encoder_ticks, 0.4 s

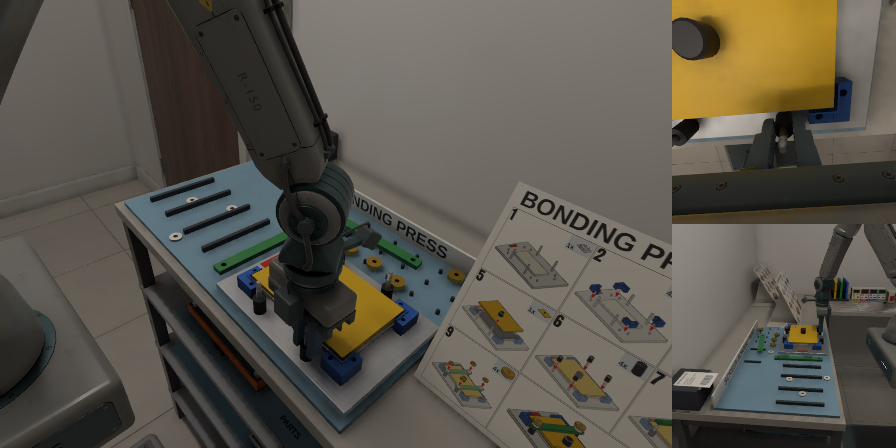R joints 13 28 -23 130 26 26 -55, 375 -202 874, 0 1 -100, -4 -100 -1, 18. Torso joints 528. Base. Camera 121 -455 1323, 62 54 -58, 69 -72 7
2195,2366,1785,3531,2341,2349,1423,18,528,0,0,2048

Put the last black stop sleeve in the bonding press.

2194,2366,1785,3532,2341,2348,1424,33,528,0,0,2048
